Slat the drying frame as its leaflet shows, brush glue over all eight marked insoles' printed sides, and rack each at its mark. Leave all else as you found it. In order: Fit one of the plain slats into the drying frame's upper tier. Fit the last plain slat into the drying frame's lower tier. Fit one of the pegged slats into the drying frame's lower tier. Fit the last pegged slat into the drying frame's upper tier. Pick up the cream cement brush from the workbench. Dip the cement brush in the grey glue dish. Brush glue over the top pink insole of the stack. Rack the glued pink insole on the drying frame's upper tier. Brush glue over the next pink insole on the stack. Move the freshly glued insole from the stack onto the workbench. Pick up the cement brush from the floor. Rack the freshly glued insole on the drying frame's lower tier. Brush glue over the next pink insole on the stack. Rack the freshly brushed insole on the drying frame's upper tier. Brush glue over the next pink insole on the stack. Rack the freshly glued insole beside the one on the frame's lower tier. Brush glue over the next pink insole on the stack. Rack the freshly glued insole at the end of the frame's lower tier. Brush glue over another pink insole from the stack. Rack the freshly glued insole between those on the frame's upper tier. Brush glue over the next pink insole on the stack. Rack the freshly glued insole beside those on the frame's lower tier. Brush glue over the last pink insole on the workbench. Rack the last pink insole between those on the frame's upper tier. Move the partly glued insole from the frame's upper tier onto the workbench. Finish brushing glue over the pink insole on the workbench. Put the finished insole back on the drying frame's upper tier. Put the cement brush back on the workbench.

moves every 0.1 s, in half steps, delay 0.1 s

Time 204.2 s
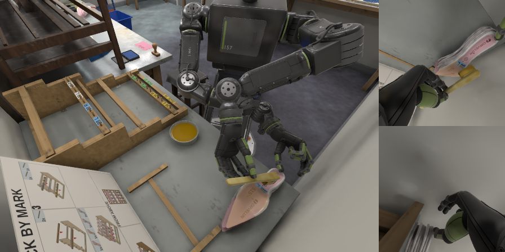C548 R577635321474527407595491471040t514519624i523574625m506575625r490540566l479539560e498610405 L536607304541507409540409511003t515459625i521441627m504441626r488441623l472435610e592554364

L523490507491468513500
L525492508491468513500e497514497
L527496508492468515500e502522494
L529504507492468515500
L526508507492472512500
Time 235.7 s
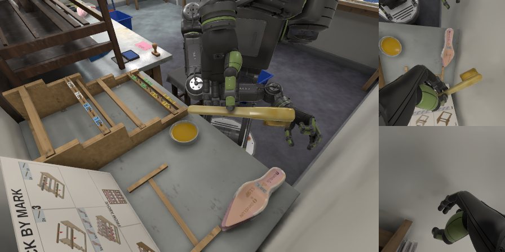C548 R592630342474528408595490470041t515519624i523574625m506575625r490540566l479539560e507616408 L516555312495533406478408468004t514462623i521444627m504441625r488442621l472435610e574538377

hold
hold
hold
hold
hold
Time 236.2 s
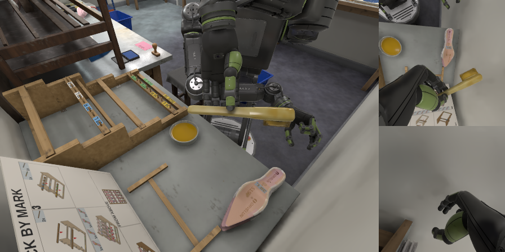C548 R592630342474528408595490470041t515519624i523574625m506575625r490540566l479539560e507616408 L516555312495533406478408468004t514462623i521444627m504441625r488442621l472435610e574538377

hold
hold
hold
hold
hold
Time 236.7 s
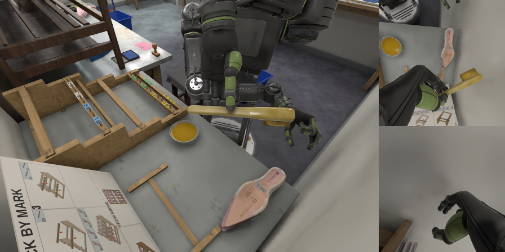C548 R592630342474528408595490470041t515519624i523574625m506575625r490540566l479539560e507616408 L516555312495533406478408468004t514462623i521444627m504441625r488442621l472435610e574538377

hold
hold
hold
hold
hold
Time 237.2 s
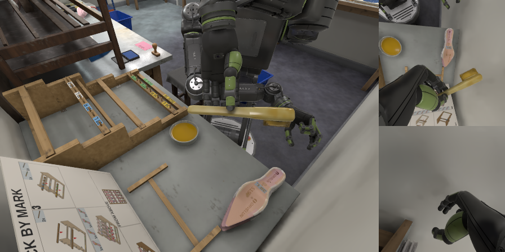C548 R592630342474528408595490470041t515519624i523574625m506575625r490540566l479539560e507616408 L516555312495533406478408468004t514462623i521444627m504441625r488442621l472435610e574538377

hold
hold
hold
hold
hold
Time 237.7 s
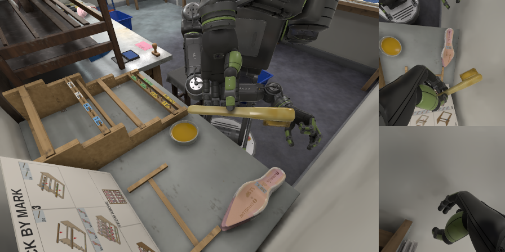C548 R592630342474528408595490470041t515519624i523574625m506575625r490540566l479539560e507616408 L516555312495533406478408468004t514462623i521444627m504441625r488442621l472435610e574538377

Le494512498
Le492522493
Le492526491
Le491524492
L499498502e491522495
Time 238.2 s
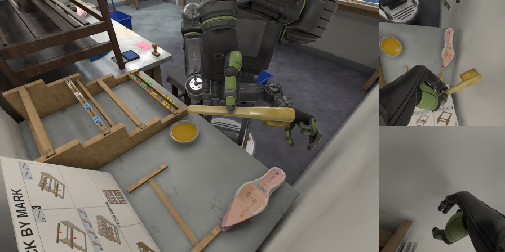C548 R592630342474528408595490470041t515519624i523574625m506575625r490540566l479539560e507616407 L516555312495534406478408468004t514462623i521444627m504441625r488442621l472435610e573543375

Le491514498
L500498503
hold
hold
hold
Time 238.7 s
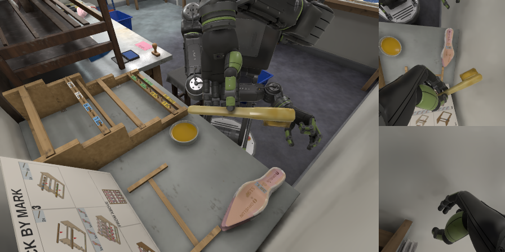C548 R592630342474528408595490470041t515519624i523574625m506575625r490540566l479539560e507616408 L516556312496534406478408468004t514462623i521444627m504441625r488442621l472435610e572545375

hold
R491496486 L504512498496510505500
R479494469 L511532494492518509500e569520457
R468494448 L520552489492524512500e593532451
R463494439 L523566488494530516500
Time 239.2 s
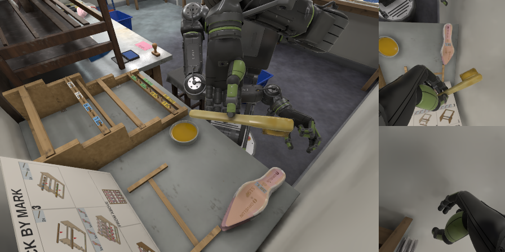C548 R588629336474528408595490470041t515519624i523574625m506575625r490540566l479539560e504614406 L518562310483529406480405475004t514462623i521444627m504441625r488442621l472435610e585549368

R459496440 L523580488496532520500
R461500450 L522586493500530521500
R468504464 L518594497508526518500
R474504475 L514600499515522516500
R485502487 L510602504521518516500
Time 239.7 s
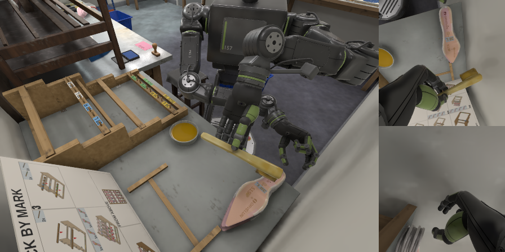C548 R579630323474528408595490470041t515519624i523574625m506575625r490540566l479539560e499612405 L522588307454527415491404475004t514462623i521444627m504441625r488442621l472435610e609568360

L509596505522514514500
L507574504518510510500
L506548505513506506500
L502522504
hold
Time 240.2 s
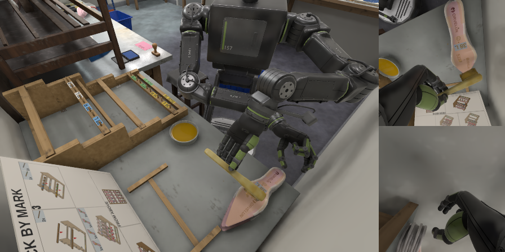C548 R578631322474528408595490470041t515519624i523574625m506575625r490540566l479539560e499612405 L524606308445534424497408461004t514462623i521444627m504441625r488442621l472435610e616580360

L499498502500502500500
hold
L500498503
hold
hold
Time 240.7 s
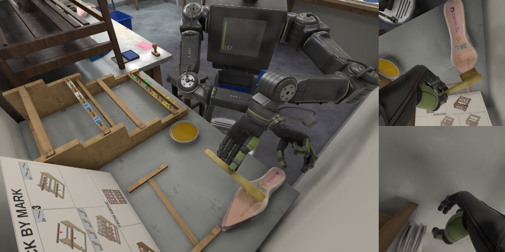C548 R578631322474528408595490470041t515519624i523574625m506575625r490540566l479539560e499612405 L524606308444534424496408461004t514462623i521444627m504441625r488442621l472435610e616580360

R496506505e497498500
R493516508
R493520505
R497518503
hold
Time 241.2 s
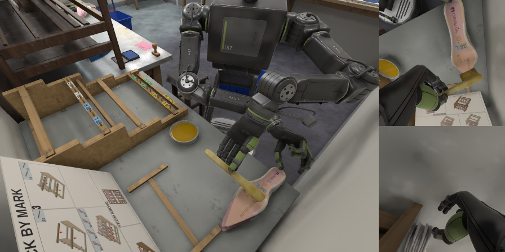C548 R578635323474528408595490470040t513519624i523574625m506575625r490540566l479539560e499614406 L524606308444534424496408461004t514462623i521444627m504441625r488442621l472435610e616580360

R499502502
Rt503500501
hold
Rt504500501
hold
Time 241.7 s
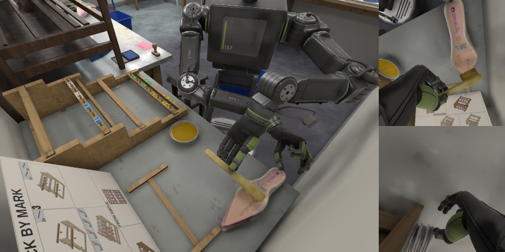C548 R578635323474528408595490470040t512520624i523574625m506575625r490540566l479539560e499614406 L524606308444534424496408461004t514462623i521444627m504441625r488442621l472435610e616580360

Rt505500500 L496506499501498496500
Rt506499500 L488520495502498494500
L484530491504498493500
L484538488506498490500
Rt506499500 L487534491505498491500
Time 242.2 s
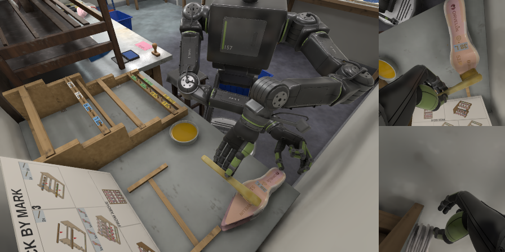C548 R578635323474528408595490470040t513520624i523574625m506575625r490540566l479539560e499614406 L521613306448540425492410458004t514462623i521444627m504441625r488442621l472435610e610581360

L487528494504500493500
Rt507499500 L492526501
Rt507499501 L496532507
L504526501
Rt507499501 L513510488
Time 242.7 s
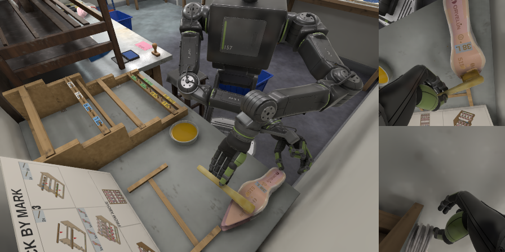C548 R578635323474528407595491471040t514519624i523574625m506575625r490540566l479539560e499614406 L520621305449543426489411457004t513462623i521445627m504441625r487440622l472435610e607584361

L520500477m500501500
Rt508499500 L520498475
L508498488
L492498509
R497502503 L482498521m500502500
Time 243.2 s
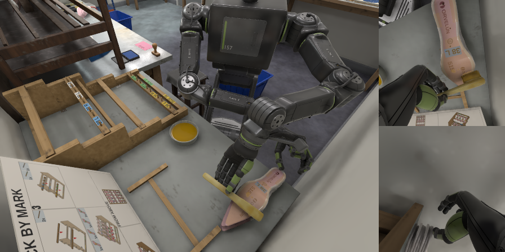C548 R578635323474528407595491471040t514519624i523574625m506575625r490540566l479539560e499613406 L523622302449543426488411457004t513462623i521446627m504441625r487440622l472435610e608584360

L480498523500498500500
Rt508499500 L491498511
L504498493
L513500482
Rt508499501 L514500481
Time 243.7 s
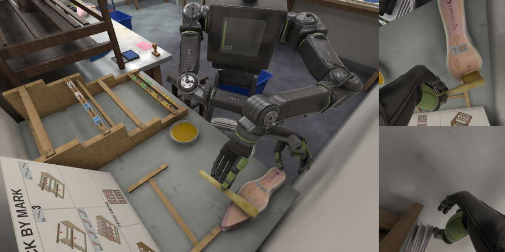C548 R578635323474528407595491471040t514519624i523574625m506575625r490540566l479539560e499613406 L522622302449543425489411457003t513462623i521446627m504442626r487440622l472435610e607584361

Rt509499501 L505500491
L492498509
L483498522
L482498524
L483482520
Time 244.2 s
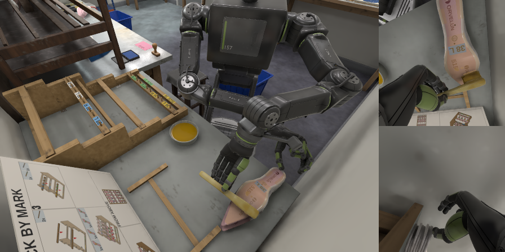C548 R578635323474527407595491471040t515519625i523574625m506575625r490540566l479539560e499613406 L520622304449543425489411457004t513462623i521446627m504442626r487440622l472435610e606584361

L484458515
L488460511
Rt508499500 L495482506m500499499
hold
Lm501498498
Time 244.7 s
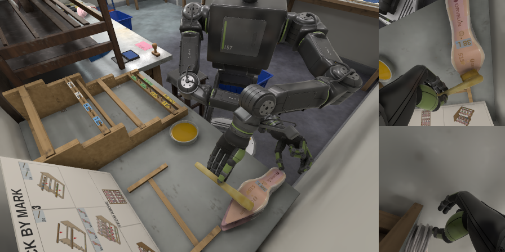C548 R578635323474527407595491471040t515520625i523574625m506575625r490540566l479539560e499613406 L518616306449543425489411456004t513462623i521445627m504441625r488441621l472435610e605581360

Lm500500499
L502496501m500500501
L507492504497492503500
L513486506495482506500
L518486507494474510500
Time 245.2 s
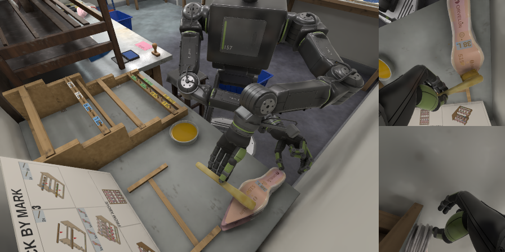C548 R578635323474527407595491471040t515520625i523574625m506575625r490540566l479539560e499613406 L520615306453540421494410457004t513462623i521445627m504441626r488441621l472435610e607581360

L520486507492470512500
Rt508498499 L520490507491468513500
L518492507492468515500
L518494507492468515500
Rt507499500 L518496507492468512500
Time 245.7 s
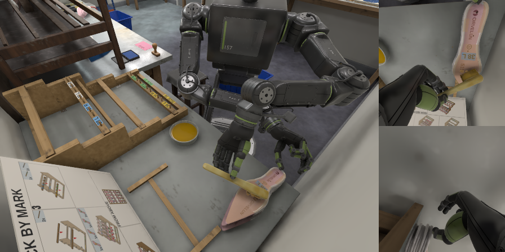C548 R578635323474527407595491471041t515519624i523574625m506575625r490540566l479539560e499613406 L526612307474529408518408466004t513462623i521445627m504441626r488441621l472435610e611583360

L516498506492468512500
Rt507499501 L516496506491468513500
L516494506491468513500
L517496504492468512500
L517496504492468512500
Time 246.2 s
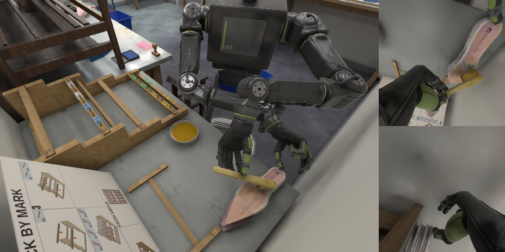C548 R578635323474527407595491471041t515519624i523574625m506575625r490540566l479539560e499613406 L532611308500520402538409482004t513462623i521445627m504441626r488441621l472435610e611586361

L516496506491468513500
L516494506491468513500
Rt507499501 L517496504491468513500e489504501
L516496503492468515500e487498499
L516494503492468515500e486490498
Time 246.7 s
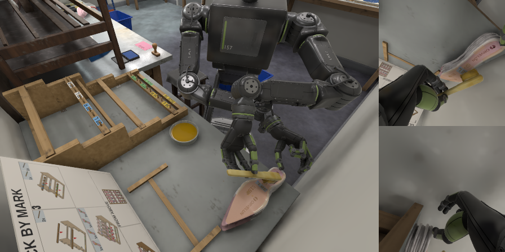C548 R578635323474527407595491471041t515519625i523574625m506575625r490540566l479539560e499614406 L538610309528514405553415503004t513462623i521445627m504441626r488441621l472435610e609588361

L516494503492468512500e489486498
L517494502492468512500e487478497
Rt507499500 L519494503492468512500e487476497
L517494504491468513500e486480498
L519498503491468513500e487486499
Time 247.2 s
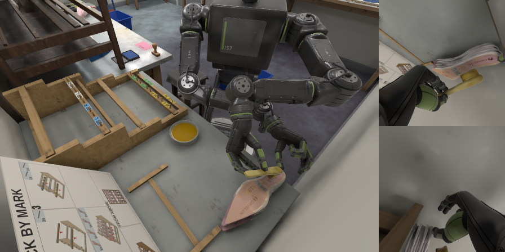C548 R578635323474528407595491471040t515519625i523574625m506575625r490540566l479539560e499614406 L544609309553512416559424526004t513462623i521445627m504441626r488441621l472435610e605583360

L520500501492470512500e489496501
Rt507499500 L516502503495476509500e489502501
L510502504496484507500
L506500502
hold
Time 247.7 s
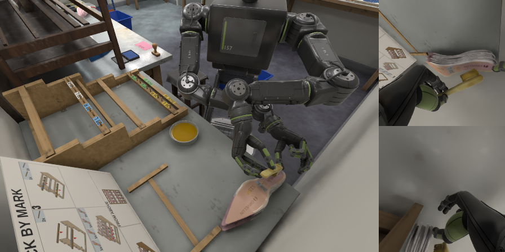C548 R578635323474528407595491471040t515519624i523574625m506575625r490540566l479539560e499614406 L549610310567514427559430541004t513462623i521445627m504441626r488441621l472435610e604583360

L499498502500500500500
L497498503
hold
Rt507499500
hold
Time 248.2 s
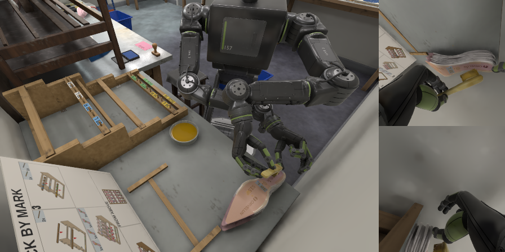C548 R578635323474528407595491471040t515519624i523574625m506575625r490540566l479539560e499614406 L549610310567514427559430541004t513462623i521445627m504441626r488441621l472435610e603583360

hold
hold
hold
hold
hold
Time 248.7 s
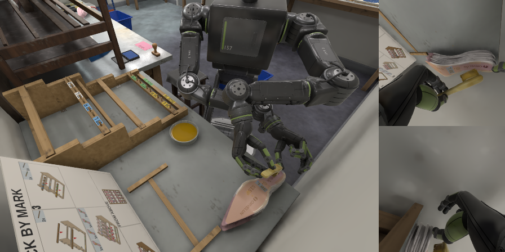C548 R578635323474528407595491471040t515519624i523574625m506575625r490540566l479539560e499614406 L548610310567514427559430541004t513462623i521445627m504441626r488441621l472435610e603583360

hold
hold
hold
hold
hold
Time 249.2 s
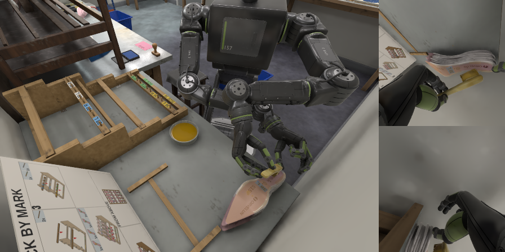C548 R578635323474528407595491471040t515519624i523574625m506575625r490540566l479539560e499614406 L548610310567514427559430541004t513462623i521445627m504441626r488441621l472435610e603583360

hold
hold
Rt506499500
hold
hold
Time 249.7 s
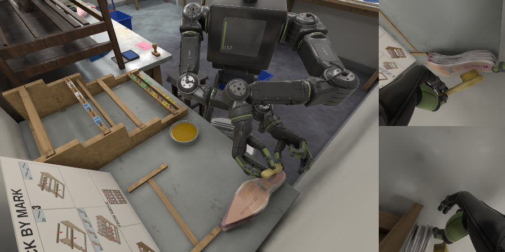C548 R578635323474528407595491471041t515519624i523574625m506575625r490540566l479539560e499614406 L548610310567514427559430541004t513462623i521445627m504441626r488441621l472435610e603583360

hold
Rt506500501
hold
hold
hold
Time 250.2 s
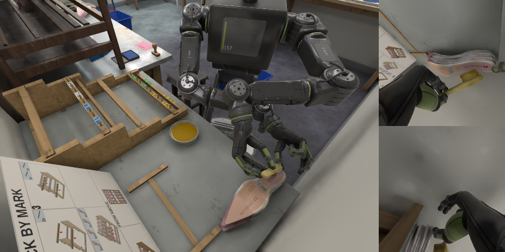C548 R578635323474528407595491471040t515519625i523574625m506575625r490540566l479539560e499614406 L548610310567514427559430541004t513462623i521445627m504441626r488441621l472435610e603583360

hold
hold
hold
hold
Rt505499500
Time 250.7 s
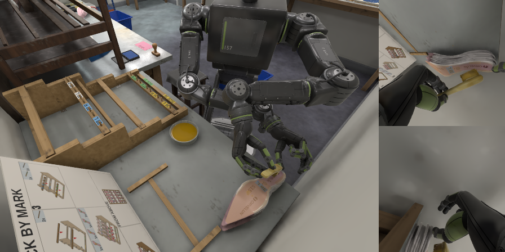C548 R578635323474528407595491471040t515520625i523574625m506575625r490540566l479539560e499614406 L548610310567514427559430541004t513462623i521445627m504441626r488441621l472435610e603583360

hold
hold
hold
hold
hold
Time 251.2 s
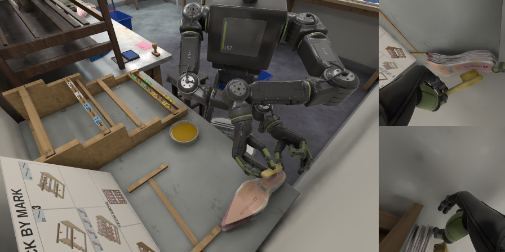C548 R578635323474528407595491471040t514519624i523574625m506575625r490540566l479539560e499614406 L548610310567514427559430541004t513462623i521445627m504441626r488441621l472435610e603583360

hold
hold
hold
hold
hold
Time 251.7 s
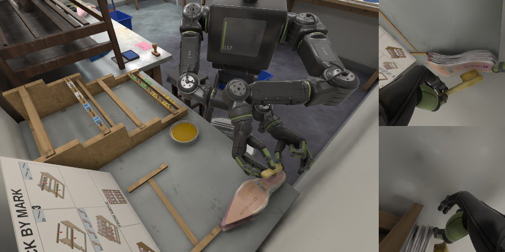C548 R578635323474528407595491471040t514519624i523574625m506575625r490540566l479539560e499614406 L548610310567514427559430541004t513462623i521445627m504441626r488441621l472435610e603583360

hold
hold
hold
Rt506499500
L499502504497500500500
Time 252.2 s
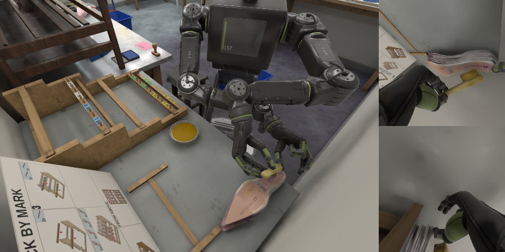C548 R578635323474528407595491471040t514519624i523574625m506575625r490540566l479539560e499614406 L548610310567514427559430541004t513462623i521445627m504441626r488441621l472435610e603583360

L499512507492502503500
L495522506490504505500
L489524498
L484520491
L476510487500500497500
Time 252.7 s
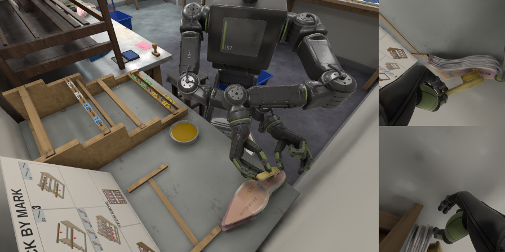C548 R578635323474528407595491471041t514519624i523574625m506575625r490540566l479539560e499614406 L546615309565512425561434543004t512462623i521446627m504441626r487439622l472435610e603586361

L473502485501500496500m500501500
L472496483503500497500i499506498
Rt506500500 L476494487504500498500r500505498
L486494495m500501499
Lm500502498
